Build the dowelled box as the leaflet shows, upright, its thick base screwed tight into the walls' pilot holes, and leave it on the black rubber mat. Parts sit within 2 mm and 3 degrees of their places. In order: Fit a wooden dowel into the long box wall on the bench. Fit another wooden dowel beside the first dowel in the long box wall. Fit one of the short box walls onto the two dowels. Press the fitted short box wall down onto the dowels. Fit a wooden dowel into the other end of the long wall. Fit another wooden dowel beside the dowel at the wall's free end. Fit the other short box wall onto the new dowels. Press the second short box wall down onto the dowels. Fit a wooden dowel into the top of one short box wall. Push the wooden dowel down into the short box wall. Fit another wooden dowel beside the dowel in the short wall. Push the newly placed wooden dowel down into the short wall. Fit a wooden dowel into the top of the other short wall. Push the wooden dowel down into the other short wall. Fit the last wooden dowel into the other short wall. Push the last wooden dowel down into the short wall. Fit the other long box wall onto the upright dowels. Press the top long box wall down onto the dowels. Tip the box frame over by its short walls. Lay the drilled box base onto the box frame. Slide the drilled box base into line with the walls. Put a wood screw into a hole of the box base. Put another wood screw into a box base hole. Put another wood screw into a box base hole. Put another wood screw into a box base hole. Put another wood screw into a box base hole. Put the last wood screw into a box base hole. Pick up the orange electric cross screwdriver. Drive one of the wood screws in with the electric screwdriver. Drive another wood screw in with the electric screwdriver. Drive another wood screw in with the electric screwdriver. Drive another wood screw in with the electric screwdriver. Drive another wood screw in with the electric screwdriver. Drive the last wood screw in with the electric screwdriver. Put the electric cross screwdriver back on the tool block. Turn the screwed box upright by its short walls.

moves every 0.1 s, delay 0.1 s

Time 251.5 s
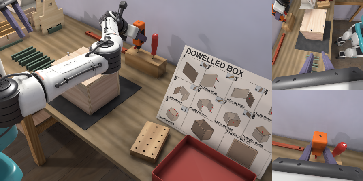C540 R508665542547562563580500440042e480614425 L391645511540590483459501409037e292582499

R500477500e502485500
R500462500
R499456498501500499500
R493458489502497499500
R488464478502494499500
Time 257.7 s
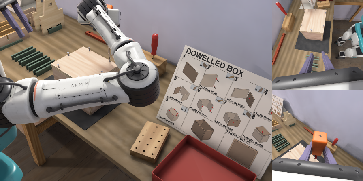C540 R476625492509561579599499489042e503596373 L391644510540590483459501409037e292582499

R501515501
R501517501
R501518501
hold
R502519502
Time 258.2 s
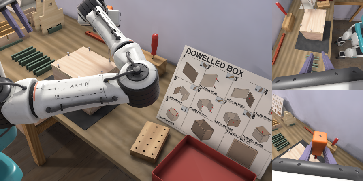C540 R476625492509561578599498490042e504596373 L391644510540590483459501409037e292582499

hold
hold
hold
hold
hold
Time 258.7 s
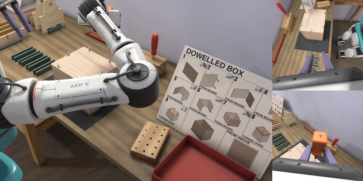C540 R476626492509562578599499490042e504597374 L391644510540590483459501409037e292582499

hold
R502517502
R502517502
R502517502
R502517502
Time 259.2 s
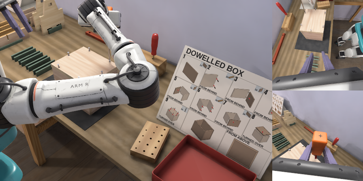C540 R476626492509562578600499490042e504597373 L391644510540590483459501409037e292582499

R502517502
R502517502
R502517502
R502517502
R502517502
